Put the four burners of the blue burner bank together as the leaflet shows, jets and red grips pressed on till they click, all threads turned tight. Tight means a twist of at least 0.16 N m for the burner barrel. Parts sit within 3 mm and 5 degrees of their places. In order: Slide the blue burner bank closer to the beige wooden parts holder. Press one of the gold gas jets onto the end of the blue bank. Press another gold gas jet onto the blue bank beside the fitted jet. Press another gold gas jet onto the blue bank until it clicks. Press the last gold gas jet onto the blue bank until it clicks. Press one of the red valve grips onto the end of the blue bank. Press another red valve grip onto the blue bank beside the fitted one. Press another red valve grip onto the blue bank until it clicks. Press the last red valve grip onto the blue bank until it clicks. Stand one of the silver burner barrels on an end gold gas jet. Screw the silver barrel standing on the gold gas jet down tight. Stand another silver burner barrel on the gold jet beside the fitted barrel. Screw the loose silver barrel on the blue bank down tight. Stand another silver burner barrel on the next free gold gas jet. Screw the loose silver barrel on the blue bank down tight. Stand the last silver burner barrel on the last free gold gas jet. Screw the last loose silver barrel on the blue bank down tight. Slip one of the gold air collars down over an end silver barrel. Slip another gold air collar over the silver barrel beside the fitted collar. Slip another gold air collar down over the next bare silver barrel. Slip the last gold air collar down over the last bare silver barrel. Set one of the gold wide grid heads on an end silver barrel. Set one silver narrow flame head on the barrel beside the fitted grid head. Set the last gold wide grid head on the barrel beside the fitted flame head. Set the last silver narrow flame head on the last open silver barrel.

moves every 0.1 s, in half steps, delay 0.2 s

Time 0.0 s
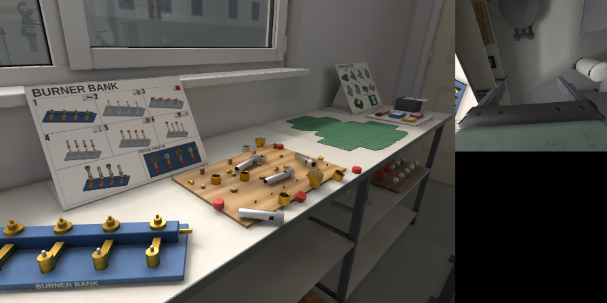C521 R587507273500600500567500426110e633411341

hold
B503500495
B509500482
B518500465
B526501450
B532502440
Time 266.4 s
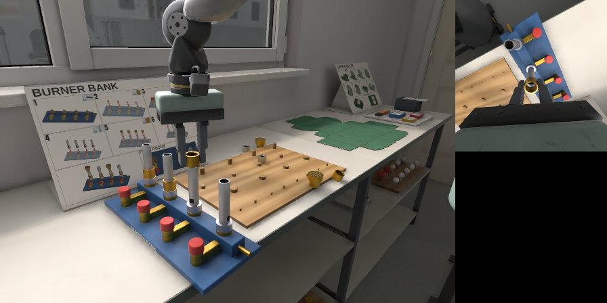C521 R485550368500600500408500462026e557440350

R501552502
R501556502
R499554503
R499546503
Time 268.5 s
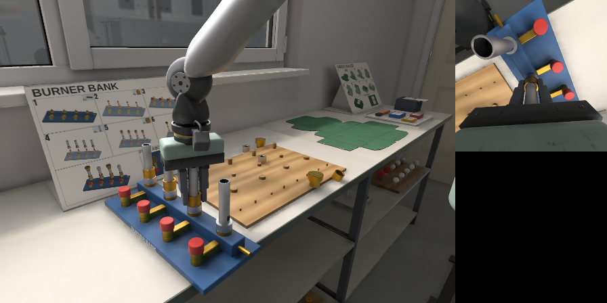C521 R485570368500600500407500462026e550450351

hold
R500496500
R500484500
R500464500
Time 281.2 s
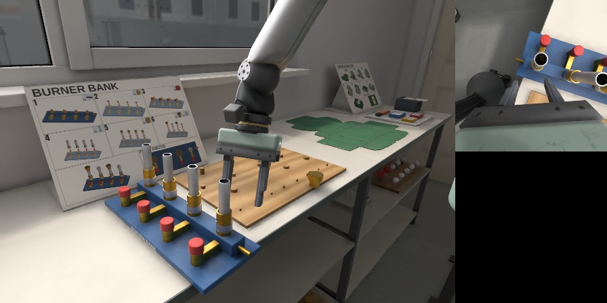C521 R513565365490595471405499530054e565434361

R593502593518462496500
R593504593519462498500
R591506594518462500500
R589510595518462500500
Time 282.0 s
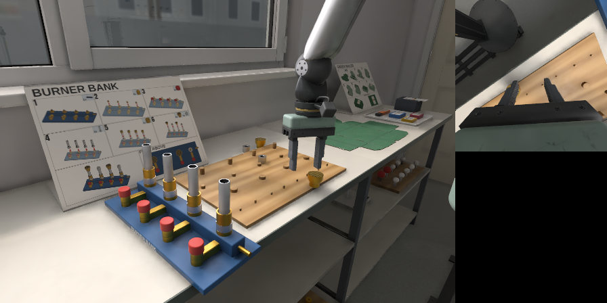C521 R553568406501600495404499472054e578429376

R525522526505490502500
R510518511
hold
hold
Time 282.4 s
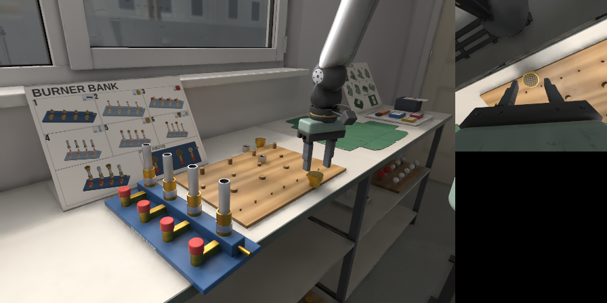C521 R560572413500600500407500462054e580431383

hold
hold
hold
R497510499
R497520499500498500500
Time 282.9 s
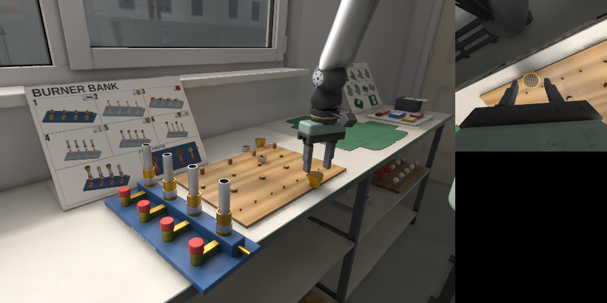C521 R560573413500600500407500463054e580431383

R500526500
R500528500
R500522500
R500514500
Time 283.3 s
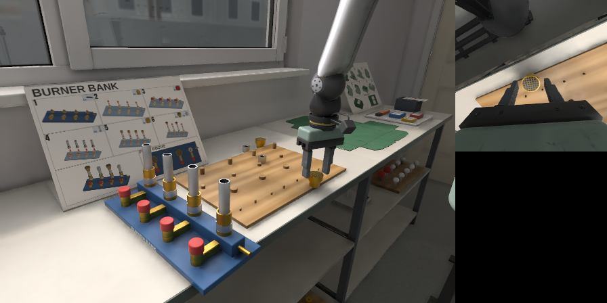C521 R559578413500600500408500462054e578435386

R500508500
hold
hold
hold
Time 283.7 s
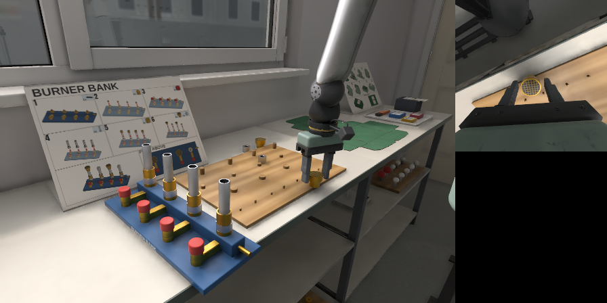C521 R559580413500600500408500462054e577436388

hold
R500500500500500500460
R500500500500500500460
R500500500500500500461
hold
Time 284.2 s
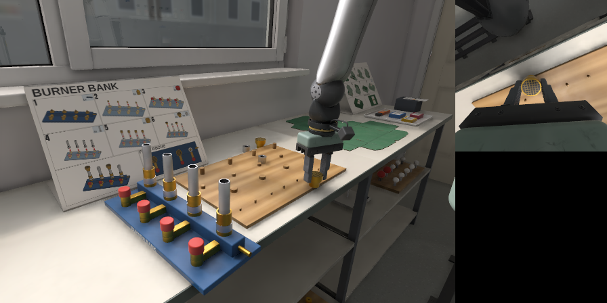C521 R559580413500600500408500462039e577436388

R500490500
R498474501
R488448497
R469422495
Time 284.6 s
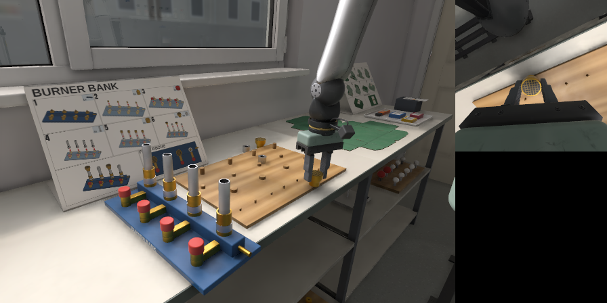C521 R559577413500600500408500462039e578434386

R446410493500498500500
R424416490500496500500
R405430486500496500500
R395442484500494500500
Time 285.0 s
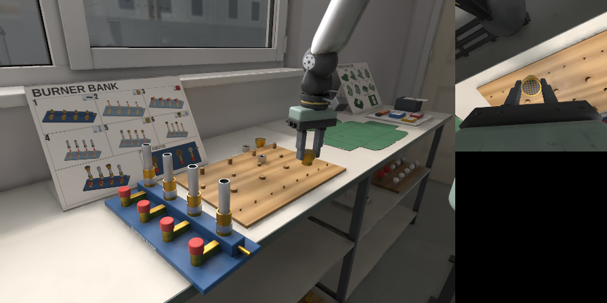C521 R548559411500600500408500460039e581426372

R388452484500494500500
R386462483500494500500e465518486
R383470482500494500500e459526493
R381474483500494500500
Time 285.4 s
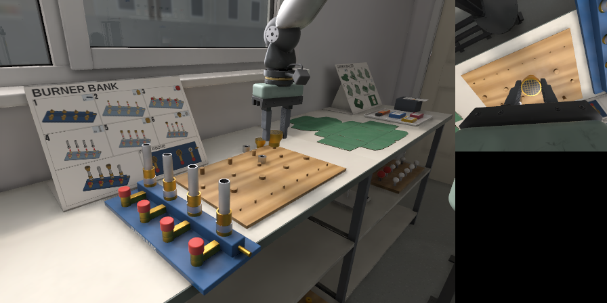C521 R523548408500600500410500456039e575428366

R381478481
R381482481501496502500
R381486481501494502500
R379490482501494502500
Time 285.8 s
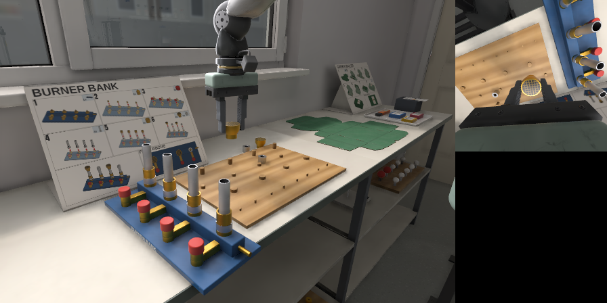C521 R497543404501600500412500453039e563437364

R380494484501494502500
R380498484501494502500
R390502483499494503500
R407504486499494503500
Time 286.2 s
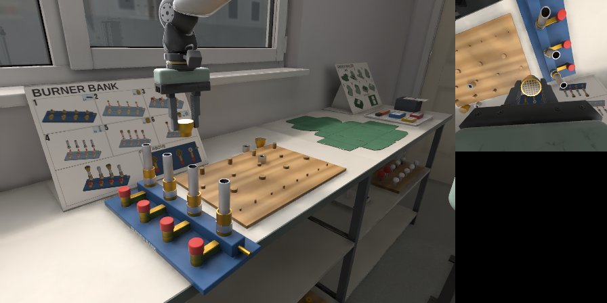C521 R470542400501600500414501449039e549456365

R432506492
R460512495
R481512498
R494504501500498500500
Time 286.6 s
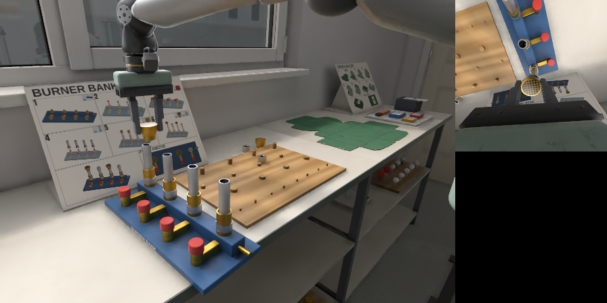C521 R455544397500600500415500447039e540477368

R498500501
hold
hold
hold
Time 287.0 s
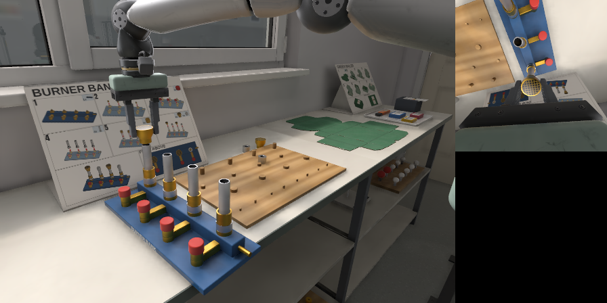C521 R454544397500600500416500446039e540480369

R502504499
R502508499
R500512500
R500516500
R500516500
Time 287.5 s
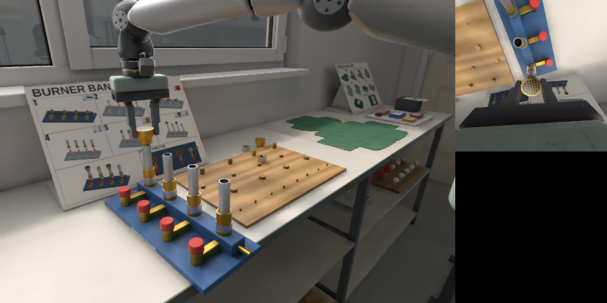C521 R454546397500600500416500446039e540479368

R500514500
hold
hold
R500504500500500500513
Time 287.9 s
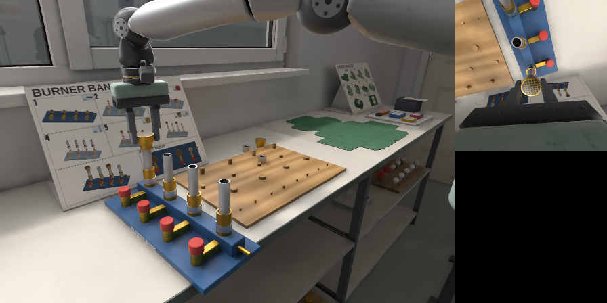C521 R454549397500600500416500446039e539480368

hold
hold
hold
R500496500
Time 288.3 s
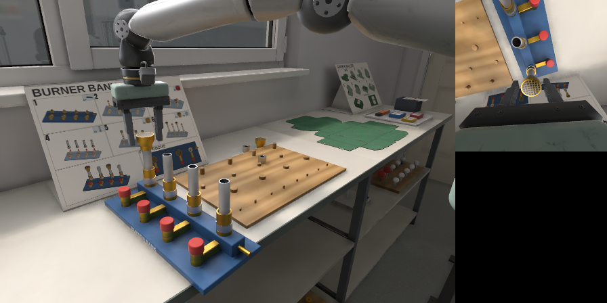C521 R454549397500600500416500446052e539480368

R500482500
R503464501
R514444511500502500500
R532436525500506500500
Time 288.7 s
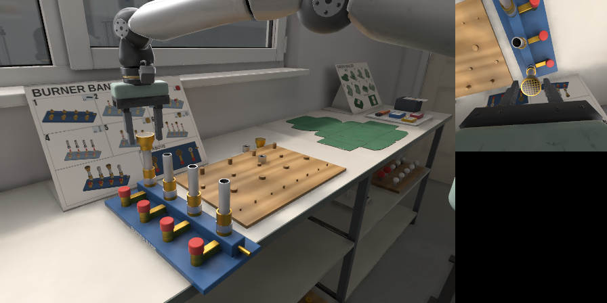C521 R454546397500600500416500446052e540478368

R562454546500510500500
R587482563500512500489
R598500571500512500500
R597508569500512500500
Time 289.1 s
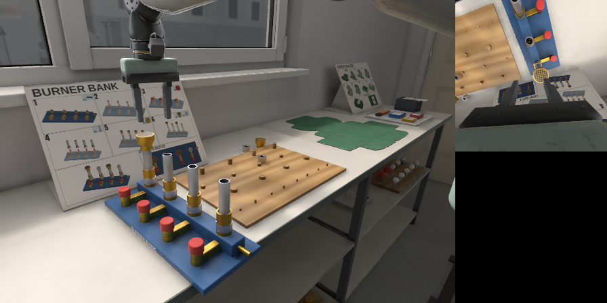C521 R465536405500600500413500451052e548459370

R597514569499512498500
R596516572499514498500
R595522570502514499500
R594528568502512499500
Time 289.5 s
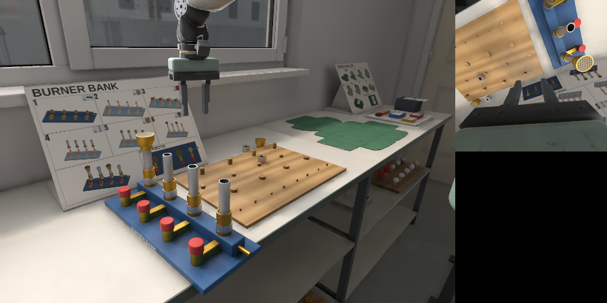C521 R486538420500600500409500460041e558447375

R592536567499512498500
R590542568499512498500
R585552563500512500500
R581562559500512500500
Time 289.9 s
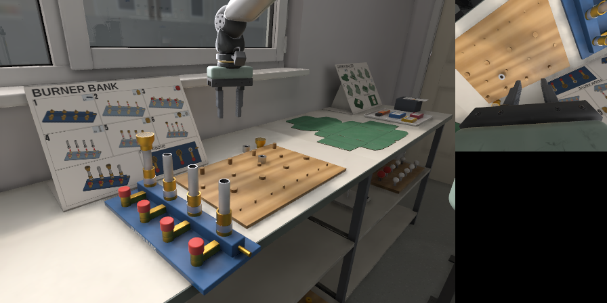C521 R507545436500600500405500469041e565443382

R571578552500510500500
R558588543500508500500
R538584529
R520574515502502499500
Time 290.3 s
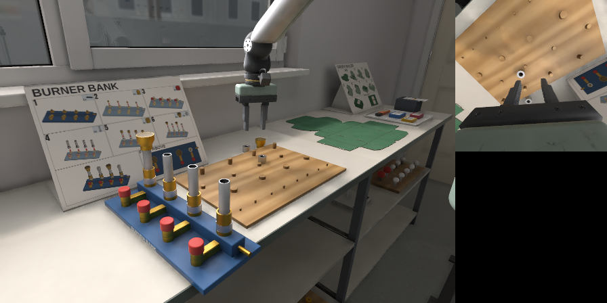C521 R524560448500600500403500477041e567448392

R509552505
R503532501
R500514500
hold
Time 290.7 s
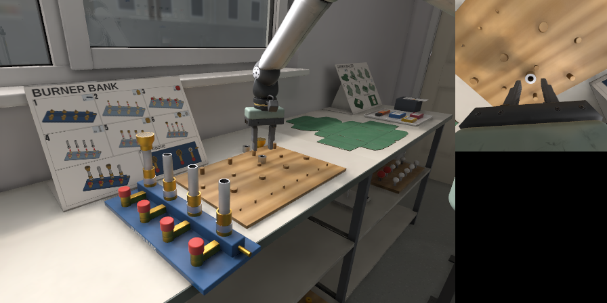C521 R529575451500600500402500479041e565455396

hold
R500500500
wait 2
R500510500
R502522499
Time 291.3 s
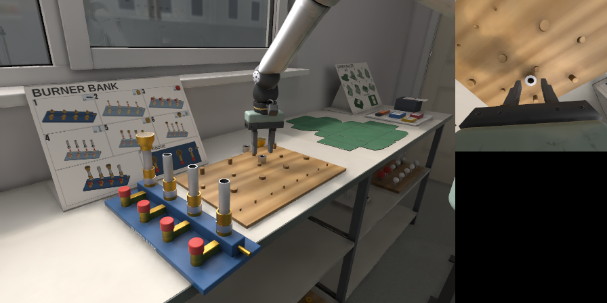C521 R529576451500600500402500479041e565455396

R502528499
R500528500
R498522501
R500516500
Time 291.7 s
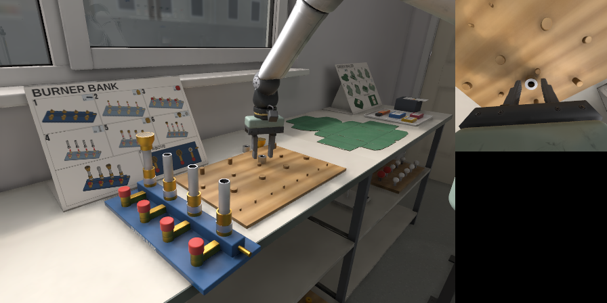C521 R529581451500600500402500478041e564459398

R501508502
hold
hold
hold
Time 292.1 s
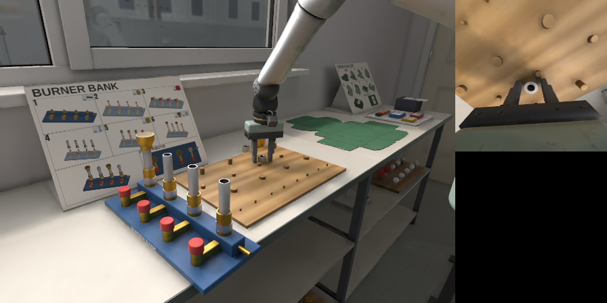C521 R529584452500600500402500478041e563460398

hold
R500500500500500500460
hold
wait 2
R500490500
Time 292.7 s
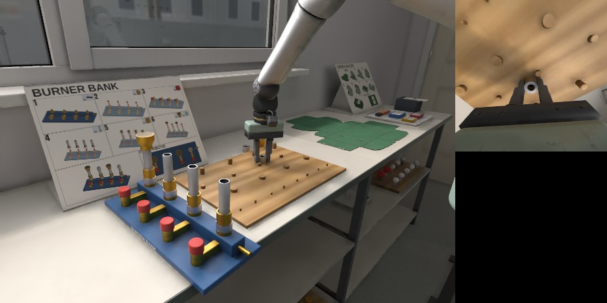C521 R529583452500600500402500478026e563460398

R499474498
R494448492
R483420479500498500500
R466406461500494500500
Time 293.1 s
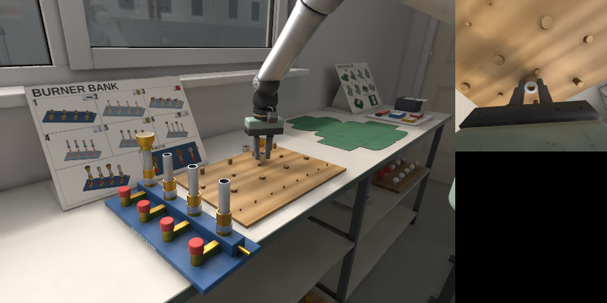C521 R528577451500600500402500479026e564456396

R453412443499492498500
R441426431497490499500
R433438423498488501500
R427450417500488500500
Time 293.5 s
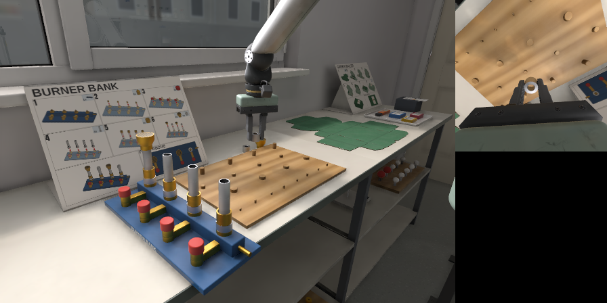C521 R518558439500600500404500473026e565445384

R425460412500488500500
R424468410500486500500
R424474410500486500500
R421480409500488500500
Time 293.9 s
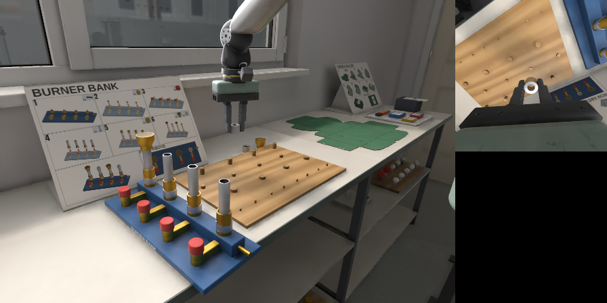C521 R502549420500600500407500463026e562441372

R421486409500488500500
R421490409500486500500
R421494409498486501500
R427500417498488501500
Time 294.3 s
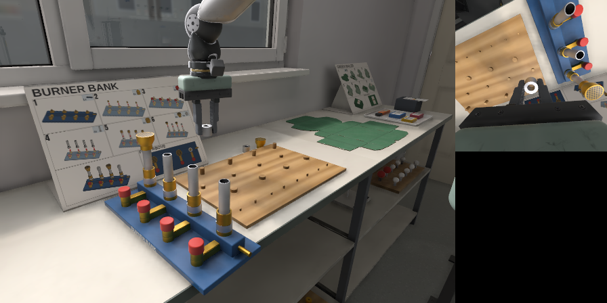C521 R484545400501600500411501454026e555445363

R441506431500490500500
R456510450500492500500
R476514472
R490512489
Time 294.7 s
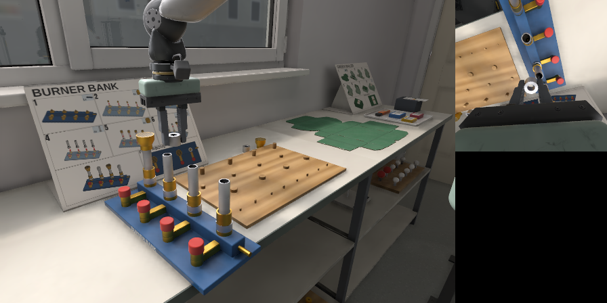C521 R471546384501600500415501447026e549452356

hold
R500502500
hold
hold
hold
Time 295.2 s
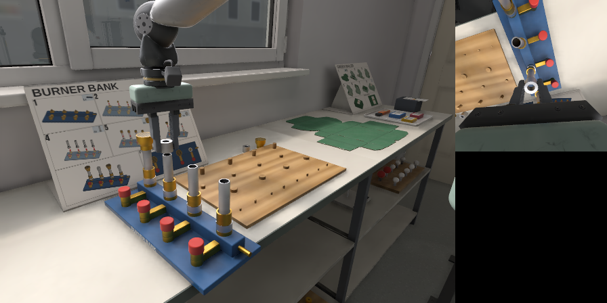C521 R469548382500600500415500447026e548454356

R500504500
R500508500
R500512500
R500516500
R500516500
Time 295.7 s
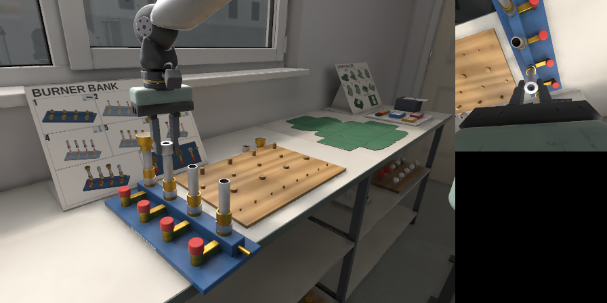C521 R469549383501600500415500447026e548454356

R500512500
R500508500
hold
hold
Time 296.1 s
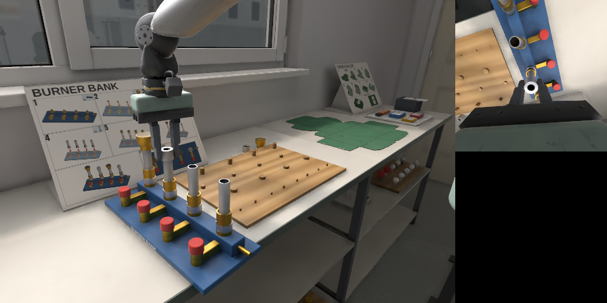C521 R469552382500600500415500447026e547455356

R500500500
hold
hold
hold
R500500500500500500513
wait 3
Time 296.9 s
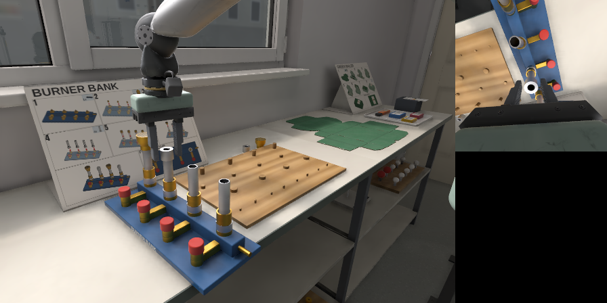C521 R469552382500600500415500447039e547455356

R500494500
R500480500
R503460507
R513440523500498500500
R527440547
